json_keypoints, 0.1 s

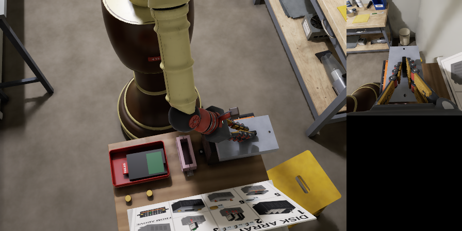R 623 238 304, -2 70 -71, 100 3 0, 13. Base. Camera 978 -26 1260, -42 5 -90, 15 99 -2
{"arm": {"points": [625.8, 153.7, 389.5, 607.0, 237.6, 304.2, 639.9, 238.5, 304.2]}, "base": [0.0, 0.0, 0.000]}

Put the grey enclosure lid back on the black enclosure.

{"arm": {"points": [588.6, 159.7, 413.3, 574.9, 243.9, 328.2, 594.9, 244.6, 328.1]}, "base": [0.1, 0.0, 0.000]}
